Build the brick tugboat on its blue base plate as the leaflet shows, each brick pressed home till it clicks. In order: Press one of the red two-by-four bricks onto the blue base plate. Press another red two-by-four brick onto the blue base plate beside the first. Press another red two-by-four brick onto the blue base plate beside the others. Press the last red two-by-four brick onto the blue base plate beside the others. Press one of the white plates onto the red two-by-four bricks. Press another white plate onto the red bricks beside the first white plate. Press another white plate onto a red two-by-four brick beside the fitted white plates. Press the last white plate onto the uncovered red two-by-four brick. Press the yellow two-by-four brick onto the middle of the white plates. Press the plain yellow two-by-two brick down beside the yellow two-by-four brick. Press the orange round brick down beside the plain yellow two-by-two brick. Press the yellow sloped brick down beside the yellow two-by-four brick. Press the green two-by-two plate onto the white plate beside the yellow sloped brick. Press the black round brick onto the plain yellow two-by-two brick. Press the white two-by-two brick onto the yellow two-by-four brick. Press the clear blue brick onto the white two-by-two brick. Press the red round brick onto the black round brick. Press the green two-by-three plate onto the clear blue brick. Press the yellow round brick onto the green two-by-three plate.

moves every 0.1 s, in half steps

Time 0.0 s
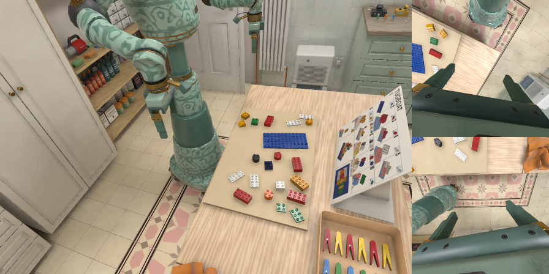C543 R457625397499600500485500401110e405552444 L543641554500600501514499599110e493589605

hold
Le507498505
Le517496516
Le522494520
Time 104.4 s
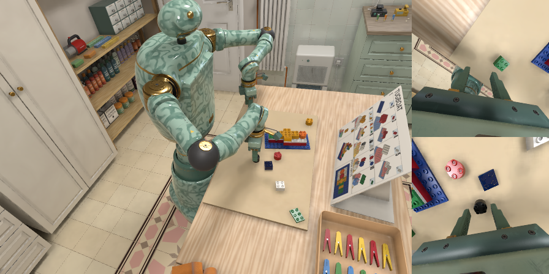C543 R528705428500600500474500403047e482638374 L531695503500600500515500401046e559636569

R500528500
R500518500
R498508501
hold
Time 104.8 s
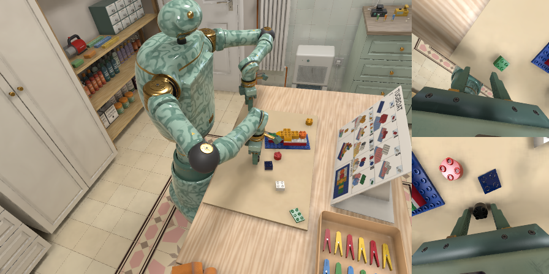C543 R528709428500600500474500403047e482641374 L531695503500600500515500401046e559636569

hold
R500498500500500500460
R500498500500500500460
R500500500500500500460
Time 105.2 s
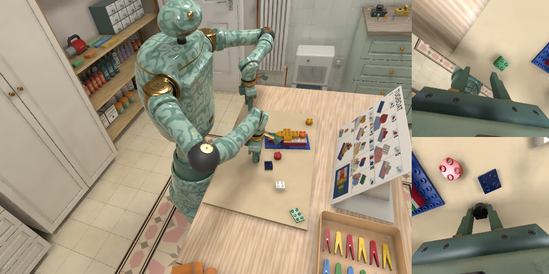C543 R528709428500600500474500403031e482641374 L531695503500600500515500401046e559636569

hold
R501496502
R507474505
R519452510500498500500
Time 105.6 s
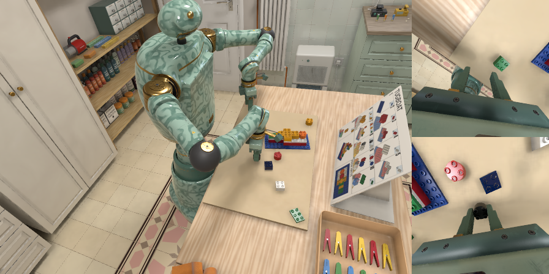C543 R530705429500600500474500403029e483640375 L531695503500600500515500401046e559636569

R544446524500494500500
R569448536500494500500
R581454543500494500500
R587462545500494500500
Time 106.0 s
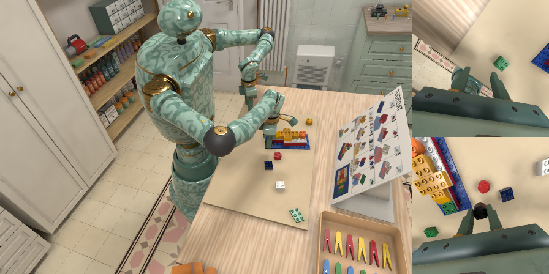C543 R546695437499600500479499402029e495633383 L531695503500600500515500401046e559636569

R588470544501494497500
R589478546501494497500
R591488545499494498500
R588498544499494498500
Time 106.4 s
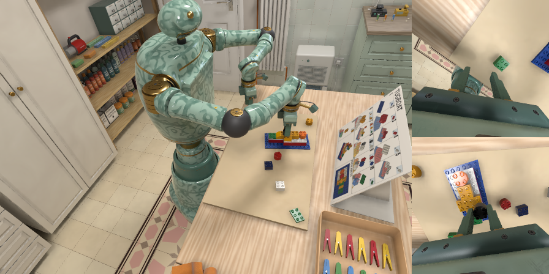C543 R565691447499600500483500401029e508631399 L531695503500600500515500401046e559636569

R568510535501494497500
R543516523
R521512509
hold
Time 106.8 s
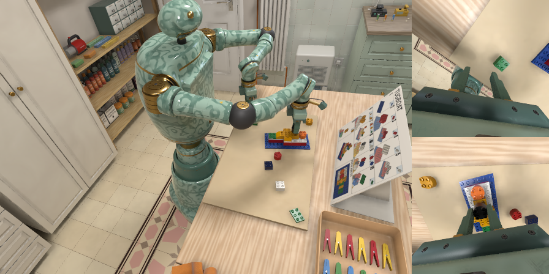C543 R574693452500600500485500401029e514633411 L531695503500600500515500401046e559636569

hold
hold
R501506497498498501500
R504512498
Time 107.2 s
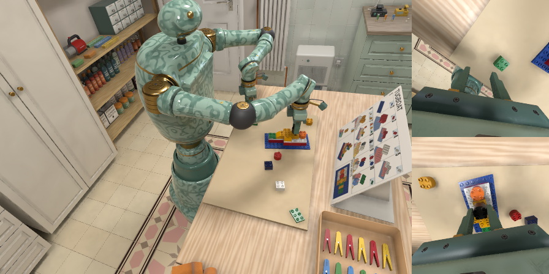C543 R574694451500600500486499401029e514634411 L531695503500600500515500401046e559636569

R502510499
R498506501
R497504499
hold
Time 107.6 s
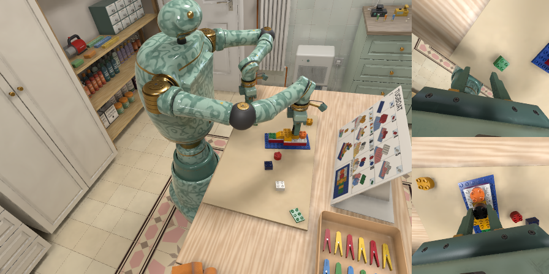C543 R574696451500600500486500401029e514635412 L531695503500600500515500401046e559636569

hold
R498502501
R498506501
R499512498
R499522498
R499528498
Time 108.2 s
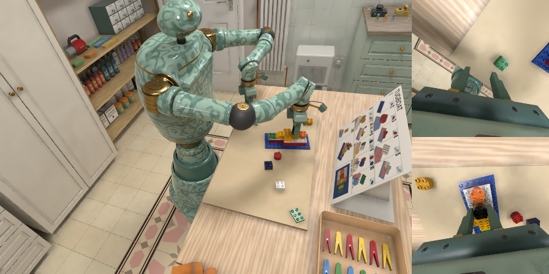C543 R574697451500600500486500401029e514636412 L530695503500600500515500401046e559636569

R499526498
hold
hold
R500512500
